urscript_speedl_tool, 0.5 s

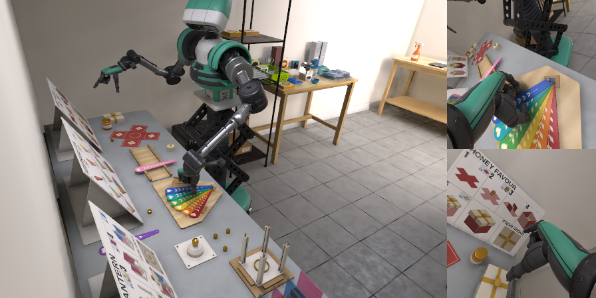R -594 539 1553, -28 95 -12, -84 -30 -45, 72, tips 15 -12 123, 15 106 124, 6 44 75, -10 40 67, -21 39 59. L -82 731 959, -1 100 -2, 25 -2 -97, 16, tips 17 -25 107, 18 -67 108, 7 -44 63, -10 -41 56, -22 -41 51. Base. Camera 747, 3 49 87, 100 -6 0

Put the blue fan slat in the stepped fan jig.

speedl(in_tool([0.000, 0.000, 0.000, 0.00, 0.00, 0.00]), a=5) # right
rq_move(65) # right
set_thumb([0.000, 0.000, 0.000]) # right
set_index([0.000, 0.000, 0.000]) # right
set_middle([0.000, 0.000, 0.000]) # right
set_ring([0.000, 0.000, 0.000]) # right
set_little([0.000, 0.000, 0.000]) # right
speedl(in_tool([0.000, 0.000, 0.000, 0.00, 0.00, 0.00]), a=5) # left
rq_move(193) # left
set_thumb([-0.002, 0.008, -0.003]) # left
set_index([-0.002, -0.007, -0.002]) # left
set_middle([0.000, 0.000, 0.020]) # left
set_ring([0.000, 0.002, 0.015]) # left
set_little([0.001, 0.005, 0.011]) # left
set_base([0.000, 0.000, 0.000])
